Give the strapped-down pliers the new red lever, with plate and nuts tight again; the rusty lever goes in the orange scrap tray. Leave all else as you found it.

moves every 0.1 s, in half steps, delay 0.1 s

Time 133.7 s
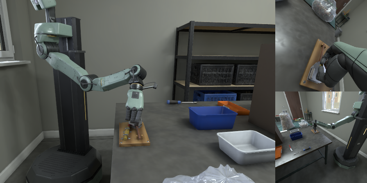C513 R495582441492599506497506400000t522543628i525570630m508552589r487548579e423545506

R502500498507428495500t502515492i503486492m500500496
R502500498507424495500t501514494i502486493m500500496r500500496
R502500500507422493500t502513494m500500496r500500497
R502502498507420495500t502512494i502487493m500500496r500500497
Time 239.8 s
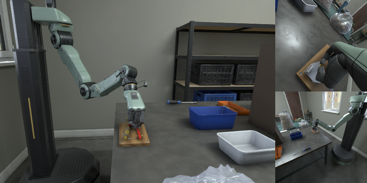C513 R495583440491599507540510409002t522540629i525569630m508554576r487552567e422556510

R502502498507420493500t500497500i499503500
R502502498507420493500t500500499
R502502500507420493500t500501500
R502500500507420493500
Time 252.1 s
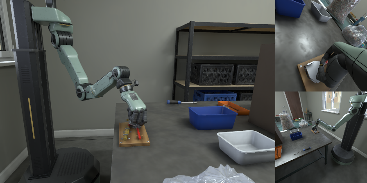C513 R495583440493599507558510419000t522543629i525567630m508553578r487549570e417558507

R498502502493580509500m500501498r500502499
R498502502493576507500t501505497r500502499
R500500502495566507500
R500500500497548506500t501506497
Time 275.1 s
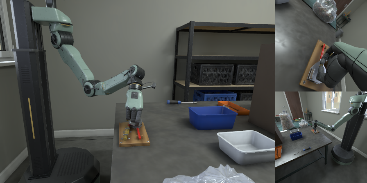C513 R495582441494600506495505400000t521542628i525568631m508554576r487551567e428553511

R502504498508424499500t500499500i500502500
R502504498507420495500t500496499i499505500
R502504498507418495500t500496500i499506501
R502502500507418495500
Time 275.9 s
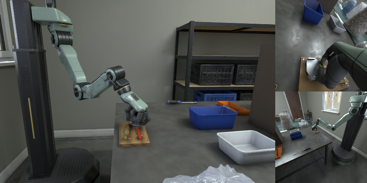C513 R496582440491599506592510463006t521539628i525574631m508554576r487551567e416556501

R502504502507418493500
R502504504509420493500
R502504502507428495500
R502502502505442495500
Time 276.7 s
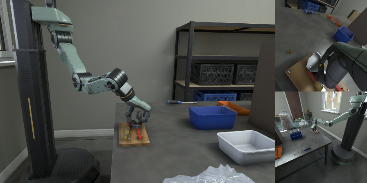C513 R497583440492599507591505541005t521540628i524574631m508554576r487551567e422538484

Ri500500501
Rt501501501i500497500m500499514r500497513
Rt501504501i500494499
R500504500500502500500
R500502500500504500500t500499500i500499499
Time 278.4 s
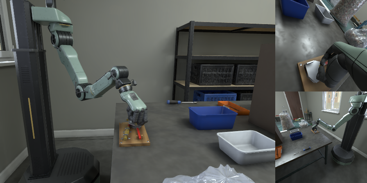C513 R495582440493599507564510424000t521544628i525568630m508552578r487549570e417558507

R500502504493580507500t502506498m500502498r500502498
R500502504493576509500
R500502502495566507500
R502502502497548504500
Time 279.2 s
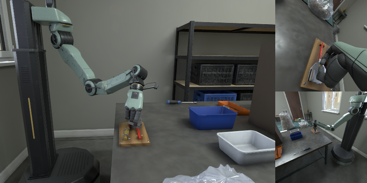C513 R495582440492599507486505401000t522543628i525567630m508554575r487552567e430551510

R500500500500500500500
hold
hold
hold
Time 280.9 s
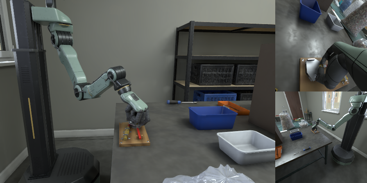C513 R496583440492599506589510457006t522539628i524573630m508554575r487552567e416556501

R502502500509420493500i500500501
R502500502507422493500
R500500502507430495500
R500500502506444497500i500500501
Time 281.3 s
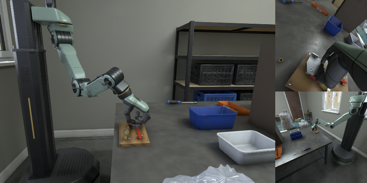C513 R497583440492600506598507516005t522540628i524573630m508554575r487552567e418546490

R500500500504470498500i500499501
hold
R498500500500500500500
hold
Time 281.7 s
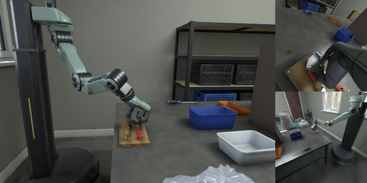C513 R497583440492599507591504542004t522540628i524572631m508554575r487552567e422538484

Rt500502501i500497500m500498514r500497513
Rt500504501i500496500
R500500500500502500500t500504501r500498510
R500500500500504500500t500500499i500499499
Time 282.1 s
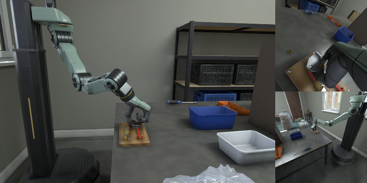C513 R497583440492599507591504541000t522541629i524570631m508552586r487549577e421538484

R500502500498512502500t501505496i501494496m500500498r500500498
R500502500496530502500t502510494i502490494m500500496r500500496
R500500500496550502500t502512494i502489494
R498498500495566505500i502489495m500500496r500500496
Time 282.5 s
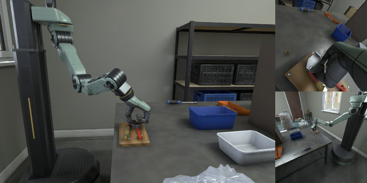C513 R497583440492599507595506530000t522543627i525568630m508552587r487549578e420542487

R498500500493576507500t501511495m500500496r500500497
R498500500493580505500m500500496r500500497
R496502500493580505500t501510496i502490494m500500496r500501497
R496502500493580507500t501508497i502491495m500500496r500501497
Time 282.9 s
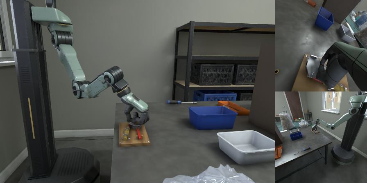C513 R496583440492599507596509475000t522544628i524568631m508552582r487549573e416554498

R498502500493580507500t501507497i502492495m500500496r500501497
R498502500493580507500t501506498i501493496m500501497r500501497
R498502502493580507500t501505498
R498502502493580509500m500502499r500501498
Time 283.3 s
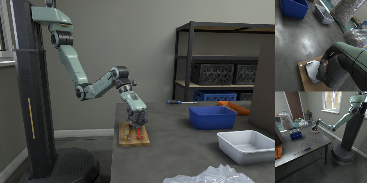C513 R496582440493600507564510424000t522544628i525568630m508553577r487550569e417558507

R498502502495580509500i501494497m500501499r500502499
R498502502495576507500
R498502502495566507500
R500502502495548505500
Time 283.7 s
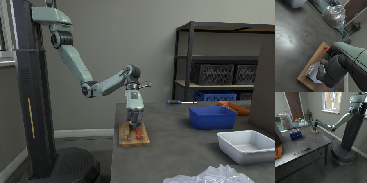C513 R495582440493599507515508402000t522543628i525568630m508554576r487552568e426554510

R500502500496522502500
R500502500500506502500
hold
hold
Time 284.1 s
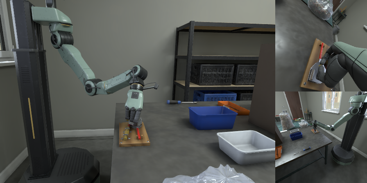C513 R495582441492600506486505401000t522543628i525567630m508554576r487552568e430551510

R500502500500496500500t501503499i501497498
R500502500502492500500t500501500i500499500
R500502498504474498500t500499500i500501500
R502502498504452498500
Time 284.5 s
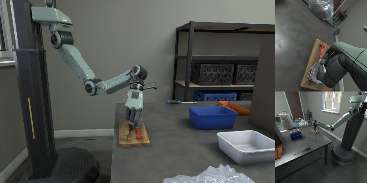C513 R495583441492599506487505401000t522543628i525568630m508554576r487552568e430551510

R500502498505436495500t500499500i500501500
R502502498507424495500t500499500i500502500
R502502498507420493500t500496500i500504500
R502502498507418493500i499504500
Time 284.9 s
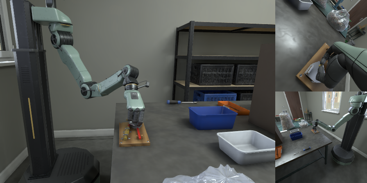C513 R495583440491599507525509404001t522542628i524569630m508554576r487552568e422556510

R502502498507418493500i499504501
R502502500507418493500t500501500
R502502500507418493500
R504502500507418493500
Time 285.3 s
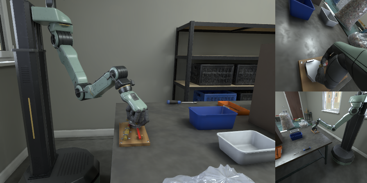C513 R496583440491599506581511443006t522538628i524573630m508554576r487552568e416557503

R504502500507420493500
R502502500509420493500
R502502502509422495500
R502502502507430495500i500500501
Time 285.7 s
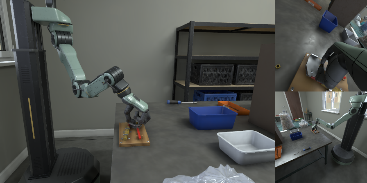C513 R496583440492599506600508501005t522540628i524573630m508554576r487552568e417549493

R500500502505444495500
R500500502504470498500
R500500500
R500500500500500500500
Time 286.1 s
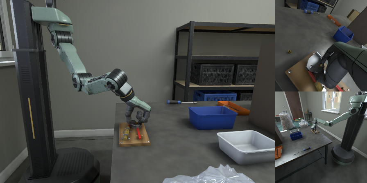C513 R497583440492599507591505540005t522540628i524573631m508554576r487552568e422538484

hold
Rt500502501i500498500m500498514r500496512
Rt500504501i501495500
R500502500498502500500
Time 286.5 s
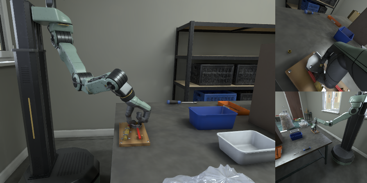C513 R497583440492599507591504541002t522541628i524572631m508552583r487549574e422538484

R500500500498504500500t500500499i500499500
R500500500500512500500t500504497i500497497m500501499r500500499
R500500500498530502500t501509495i501492495m500500496r500500496
R498500500497550504500t501513494i502489494
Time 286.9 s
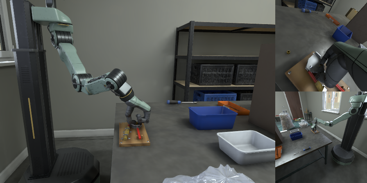C513 R497583440492599507594505534000t522543628i525569630m508552589r487548579e421540485

R498500500495566505500m500500496r500500496
R498500500493576505500t502512495i502488494m500500496r500500497
R498500500493580505500t502511495m500500496r500500497
R498502500493580507500i502489494m500500496r500501497
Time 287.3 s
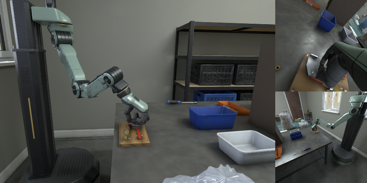C513 R496583440492599507598509483000t522544628i524568630m508552583r487548574e416551494

R498502500493580507500t502508496i502491495m500500496r500501497
R498502500493580507500t502508497i502492495m500500496r500501497
R498502502493580507500t501507497m500500497r500501497
R498502502493580507500i501493496m500501497
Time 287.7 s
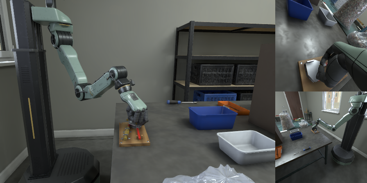C513 R495582440493599507570510429000t522544628i525568630m508552578r487549570e416558505

R498502502493580507500t501506497r500501498
R500502502493580509500t501506498m500501499r500502499
R500502502495576509500
R500502502495568507500
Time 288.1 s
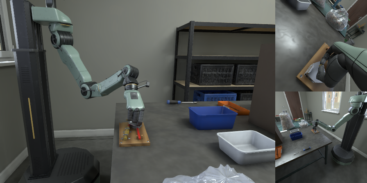C513 R495582440493600507523508403000t522544628i525568630m508553576r487551568e423556510

R500502502495550505500
R500502500498524504500
hold
hold
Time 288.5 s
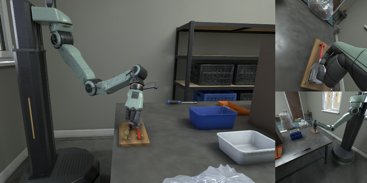C513 R495582441493600507486506401000t522544628i525568630m508554576r487552568e430551510

R500502500500498500500t501504498i501495497
R500502500500492500500t500502499i500498499
R500502498502474500500t500499500i500501500
R500502498504452498500
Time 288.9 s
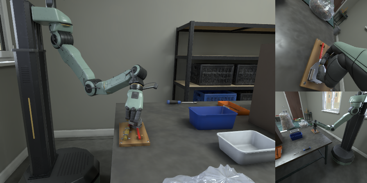C513 R495582441492600506488505401000t522544628i525568630m508554576r487552568e429551511

R500502498505436495500t500499500i500501500
R502502498507426495500t500499500i500501500
R502502498507420495500t500497500i500503500
R502504498507418495500t500497500i499504500
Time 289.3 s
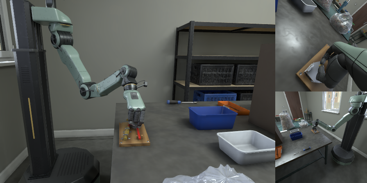C513 R495582440492599506533509406000t522542628i524569630m508554576r487552568e422557510

R502502498507418493500t500497500
R502502500507420493500t500499500i499503501
R502502500507420493500t500501500
R502502500509420493500
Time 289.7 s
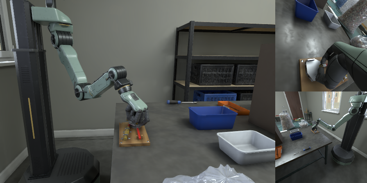C513 R496583440491599506582510443005t522539628i524573630m508554576r487552568e416557504

R502502500509420495500
R504502500507420495500
R504502502507422495500
R502502502507430495500
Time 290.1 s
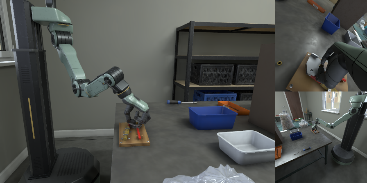C513 R496583440492599506600508501004t522540628i524573630m508554576r487552568e417549493

R500500502505444495500
R498500500504470498500
Ri500500501
R500500500500500500500
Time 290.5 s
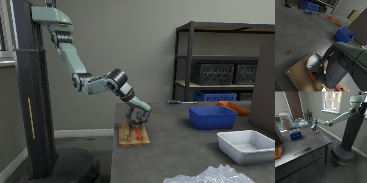C513 R497583440492599507591505542004t522540628i524574630m508554576r487552568e422538484

hold
Rt500502501i500498500m499499514r500497512
Rt501504501i501495500
R500502500500502500500r500498510
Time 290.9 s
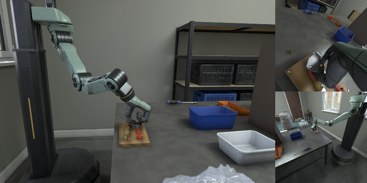C513 R497583440492599507591504541002t522541628i524572631m508552583r487549574e422538484

R500500500500504500500t501500500i500499500
R500500502498512502500t500504497i500497497m500500498r500500499
R500500500496530502500t501509495i501492495m500500496r500500496
R498500500496550502500t501512494i502489494
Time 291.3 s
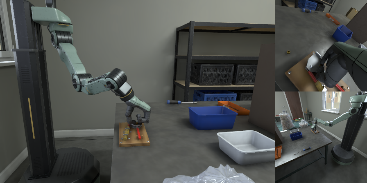C513 R497583440492599507594506534000t522543628i525569630m508552588r487549579e421540485

R498500500495566505500m500500496r500500496
R498500500493576505500t502512494i502488494m500500496r500500497
R498502500493580505500t502512495r500500497
R498502500495580507500t502511495i502489494m500500496r500500497
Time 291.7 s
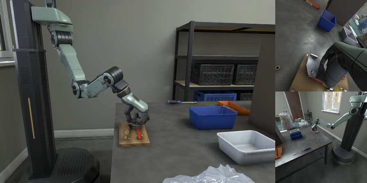C513 R496583440492599507599508490000t522544627i524568630m508553584r487549574e416551495

R498502500495580507500t502510496i502490495r500501497
R498502502493580507500t501509496i502491495m500500496r500501497
R498502502493580507500t501508496m501500497r500501497
R498502502493578507500t501507497i501492496m501501497
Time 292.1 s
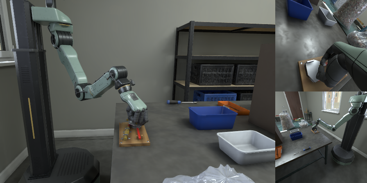C513 R495582440493599507569510429000t522545628i525568630m508553579r487550570e416558505

R498502502493580507500m500501498r500501498
R500502502493580509500i501493496m500501498r500502499
R500502502493576509500t501506497
R500502502495568507500t501506498
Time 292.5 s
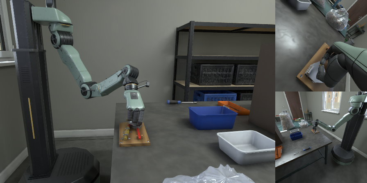C513 R495582440493600507516508402000t522544628i524568630m508554576r487551568e423556510

R500502500497550504500
R500502500498522504500
hold
R500502498500500502500
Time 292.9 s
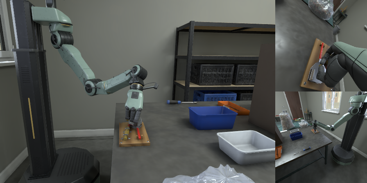C513 R495582441493600506487505401000t522544628i524568630m508554576r487552568e430551510

hold
Rt501503499i501496498
R500502498500498500500t500501500i500499500
R500502498502486500500t500499500i500501500
R500502498504466500500
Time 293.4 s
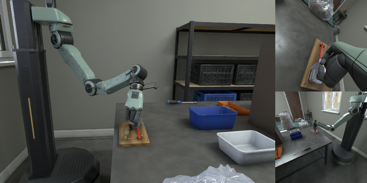C513 R495582441493600506488505401000t522544628i524568631m508554576r487552568e430551511

R500502498506446497500t500499500i500502500
R500502498505430495500t500499500
R502502498505422495500t500497500i499504500
R502502498507420495500t500496500i499504500
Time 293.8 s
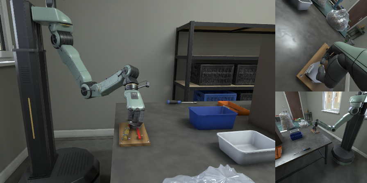C513 R495582440492599506532509406001t522542628i524570630m508554576r487552568e423556510

R502504498507418493500t500497500
R502502498507418493500t500499500
R502502500509420493500t500501500i500502501
R504502500509418493500
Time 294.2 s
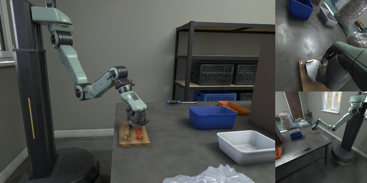C513 R496583440491599506581510442006t522539628i524573630m508554576r487552568e416558505

R504502500507418495500
R502502500507420495500
R502502502509420493500i499500501
R502502502507424493500
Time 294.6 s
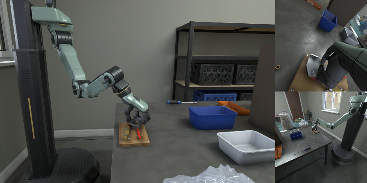C513 R496583440491599506600509500005t522540628i524574630m508554576r487552568e417551494

R502502500505434495500
R500500500506454497500
hold
hold
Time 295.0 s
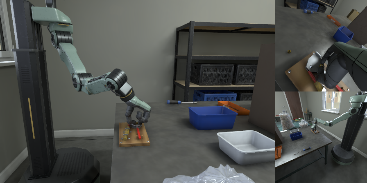C513 R497583440492599507591504541005t522540628i524573631m508554576r487552568e421539484

Rt501499501m500499503r500499503
Rt500503501i500496500m499499514r500496512
Rt500504501i500495500
R500502500498502500500t500505500i501495500
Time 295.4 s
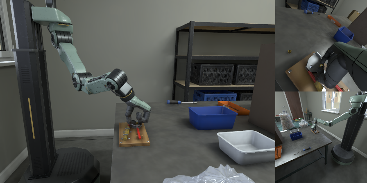C513 R497583440492599507591504541004t522540629i524573631m508552580r487550572e422538484

Rt500499500i500495500m500500503
R500500502500502500500t500499500i500499500
Rt501502498i501497498m500500499r500501499
R500502500500504500500t501506497i501496497m500500496r500500496
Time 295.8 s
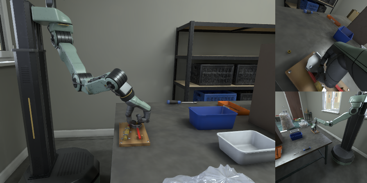C513 R497583440492599507592505540000t522541629i524568631m508552590r487548580e421539485

R500500500500508500500t501508497i501494497
R498500500498526502500t501507497m500500496r500500496
R498500498497546504500t501507497m500500496r500500497
R498500498495564505500i501493496m500500496r500500497
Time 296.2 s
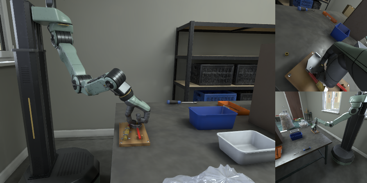C513 R497583440492599507596506526000t522544628i525568630m508552585r487548575e420542486

R498500498493576505500m500500496r500500497
R496502500493580505500
R496502500493580507500m500500496r500501497
R498502500493578507500
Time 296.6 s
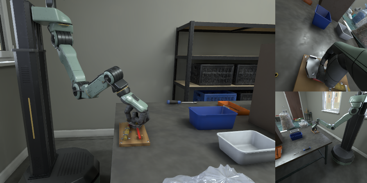C513 R496583440493599507595509469000t522544628i524568630m508553580r487548572e416553497

R498502502493578507500
R498502502493580507500t501506498m500501498r500501498
R498502502493580507500
R498502502493580507500
